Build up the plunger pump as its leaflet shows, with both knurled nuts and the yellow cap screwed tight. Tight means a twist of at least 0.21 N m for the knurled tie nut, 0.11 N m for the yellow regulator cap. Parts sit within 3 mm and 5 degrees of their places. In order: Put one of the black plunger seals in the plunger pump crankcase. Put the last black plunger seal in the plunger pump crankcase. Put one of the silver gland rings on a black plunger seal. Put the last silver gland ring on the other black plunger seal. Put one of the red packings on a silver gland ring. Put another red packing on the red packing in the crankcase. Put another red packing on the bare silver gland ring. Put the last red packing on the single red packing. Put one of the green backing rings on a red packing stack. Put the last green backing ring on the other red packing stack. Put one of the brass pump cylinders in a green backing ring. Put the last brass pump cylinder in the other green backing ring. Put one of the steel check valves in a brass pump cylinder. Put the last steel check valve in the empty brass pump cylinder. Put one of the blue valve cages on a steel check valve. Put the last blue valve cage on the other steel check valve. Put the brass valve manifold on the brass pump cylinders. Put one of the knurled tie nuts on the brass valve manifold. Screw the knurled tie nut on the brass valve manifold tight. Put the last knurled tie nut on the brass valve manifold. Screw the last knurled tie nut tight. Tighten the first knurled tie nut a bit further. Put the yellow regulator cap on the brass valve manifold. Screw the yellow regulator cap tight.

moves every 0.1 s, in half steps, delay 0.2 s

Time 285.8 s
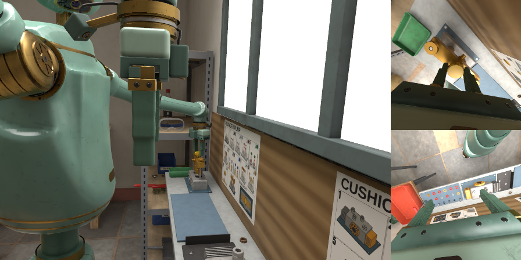C509 R483516331499600501490499600110e420434308 L503580569500600501563501422037e434509556

L499500498499398498500
L500498500499398498500
L500498500500398500500e503490501
L500500500498398501500
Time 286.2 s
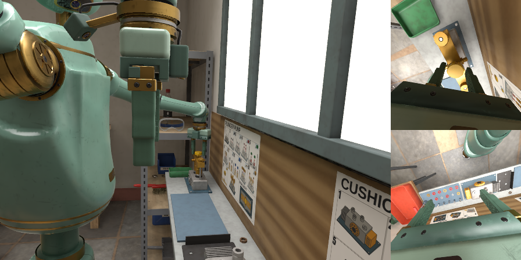C509 R483517331499600501490499600110e420434308 L503580569500600501593501463047e434509556

L500498500499400498500
L499500498499400498500
L497500499499398498500
L498498501497398499500
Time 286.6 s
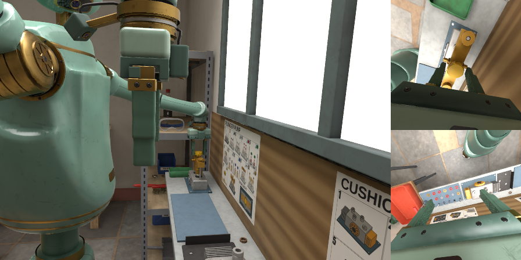C509 R484516331499600501490499600110e420434308 L503580569500600502593500538047e434507556

L500498500497398499500
L500500500498398501500
L500500500500398500500
L500500500500398500500
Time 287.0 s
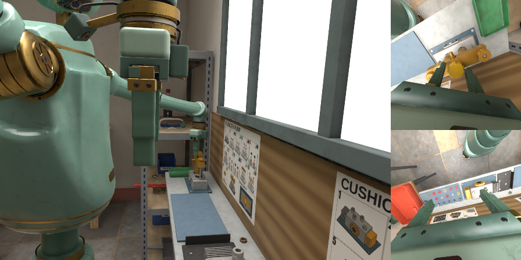C509 R483516331499600501490499600110e420434308 L503579569500600501540499592047e434507556

L499498498499400498500e504490503
L499498498499400498500
L498498501499398498500
L498500501497398499500
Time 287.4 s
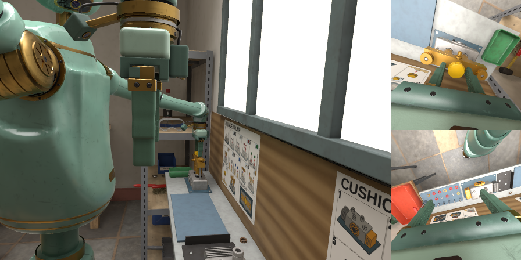C509 R483517331499600501490499600110e420434308 L503580569500600502465498594047e434505556

L498500501497398499500
L500500500500398500500
L500498500500398500500
L499498498499398498500
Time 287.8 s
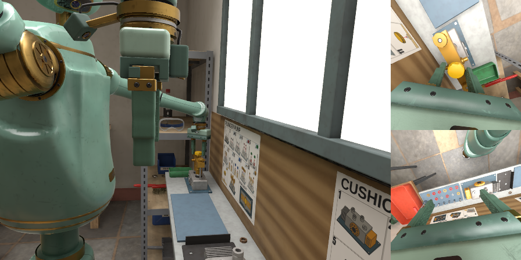C509 R483516331499600501490499600110e420434308 L503580569500600501410499543047e434505557

L499500498499400498500
L500500500499406498500
L500500500500442500500
L498498501500480500500
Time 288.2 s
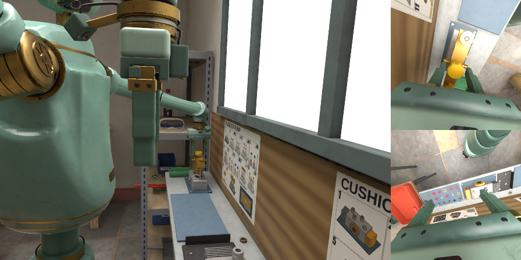C509 R483516331499600501490499600110e420434308 L503580569500600502409500459047e435504557

hold
hold
L500500500500544500460
L500500500500586500460e500498500
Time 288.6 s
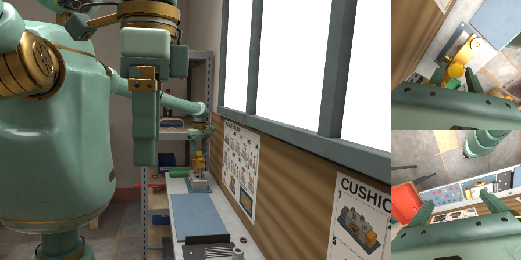C509 R483516331499600501490499600110e420434308 L503579569500600502417500444047e434504557

L500500500501600502463
L500500500501602502500
L500500500501602502500
L500500500501602502500
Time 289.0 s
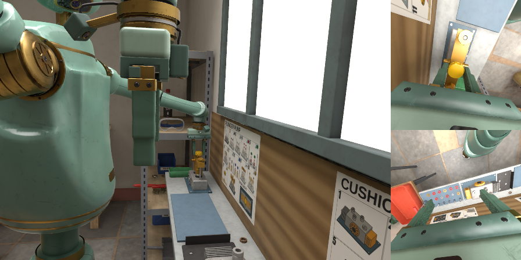C509 R483516331499600501490499600110e420434308 L503579569500600501400500491036e435504557

L500500500503602501500
L500500500503602501500
L500500500503602501500
L500500500503602501500
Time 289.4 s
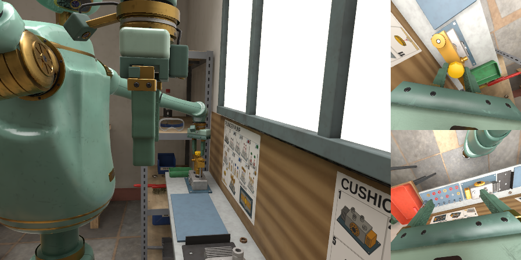C509 R483516331499600501490499599110e420434308 L503580569500600501423500563036e434505557

L500500500504602503500
L500500500504602503500e506498499
L502500499504602500500
L502500499504602500500
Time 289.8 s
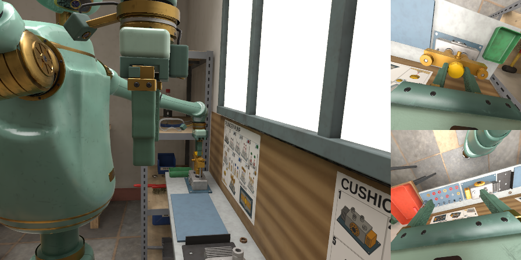C509 R483516331499600501490499600110e420434308 L503580569500600500489500599036e434506556

L502500499504602500500
L502500499502602499500
L502500499502602499500
L502500499502600499500
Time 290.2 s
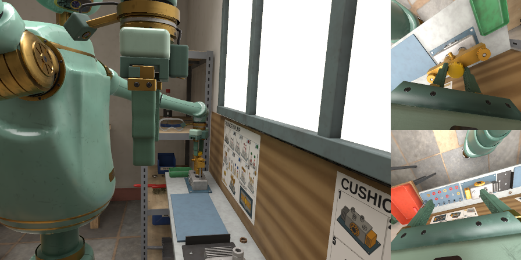C509 R483516331499600501490499600110e420434308 L503580569499600501561500579036e434507556

L501500497502602499500
L501500497502602499500
L501500497502602499500
L499500498500602500500
